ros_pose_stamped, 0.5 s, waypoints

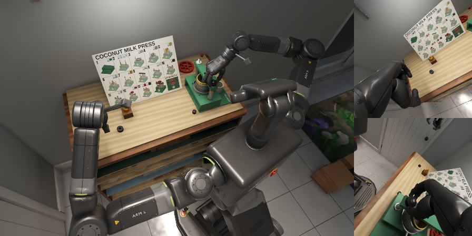R 376 -166 209, 0 -1 -100, 19 98 -1, 24, tips 14 27 124, 24 67 125, 6 66 125, -10 40 59, -21 40 54. L 373 369 320, -1 0 -100, -98 18 1, 21, tips 17 -22 107, 17 -72 108, 6 -43 74, -10 -40 66, -22 -39 60. Base. Camera -113 398 977, 45 -32 -83, -57 -82 1
right_pose: {position: {x: 0.3762, y: -0.1660, z: 0.2095}, orientation: {x: -0.097, y: -0.995, z: 0.004, w: 0.002}}
right_gripper: {position: 0.0244}
right_thumb: {thumb_x: 0.0142, thumb_y: 0.0270, thumb_z: 0.1243}
right_index: {index_x: 0.0238, index_y: 0.0669, index_z: 0.1253}
right_middle: {middle_x: 0.0055, middle_y: 0.0658, middle_z: 0.1255}
right_ring: {ring_x: -0.0098, ring_y: 0.0400, ring_z: 0.0595}
right_little: {little_x: -0.0211, little_y: 0.0397, little_z: 0.0539}
left_pose: {position: {x: 0.3731, y: 0.3688, z: 0.3198}, orientation: {x: 0.639, y: -0.769, z: -0.002, w: 0.002}}
left_gripper: {position: 0.0206}
left_thumb: {thumb_x: 0.0166, thumb_y: -0.0219, thumb_z: 0.1068}
left_index: {index_x: 0.0167, index_y: -0.0717, index_z: 0.1078}
left_middle: {middle_x: 0.0062, middle_y: -0.0433, middle_z: 0.0740}
left_ring: {ring_x: -0.0100, ring_y: -0.0398, ring_z: 0.0659}
left_little: {little_x: -0.0216, little_y: -0.0386, little_z: 0.0598}
base: {forward: 0.0000, left: 0.0000, turn_left: 0.000}

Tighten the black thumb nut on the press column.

right_pose: {position: {x: 0.3746, y: -0.1658, z: 0.2098}, orientation: {x: -0.519, y: -0.855, z: 0.000, w: 0.000}}
right_gripper: {position: 0.0098}
right_thumb: {thumb_x: 0.0172, thumb_y: 0.0482, thumb_z: 0.1175}
right_index: {index_x: 0.0226, index_y: 0.0562, index_z: 0.1223}
right_middle: {middle_x: 0.0053, middle_y: 0.0542, middle_z: 0.1214}
right_ring: {ring_x: -0.0099, ring_y: 0.0410, ring_z: 0.0575}
right_little: {little_x: -0.0212, little_y: 0.0407, little_z: 0.0515}
left_pose: {position: {x: 0.3727, y: 0.3685, z: 0.3202}, orientation: {x: 0.639, y: -0.769, z: -0.002, w: 0.002}}
left_gripper: {position: 0.0207}
left_thumb: {thumb_x: 0.0166, thumb_y: -0.0220, thumb_z: 0.1068}
left_index: {index_x: 0.0170, index_y: -0.0720, index_z: 0.1079}
left_middle: {middle_x: 0.0063, middle_y: -0.0433, middle_z: 0.0741}
left_ring: {ring_x: -0.0101, ring_y: -0.0398, ring_z: 0.0658}
left_little: {little_x: -0.0213, little_y: -0.0386, little_z: 0.0599}
base: {forward: 0.0000, left: -0.0001, turn_left: 0.000}
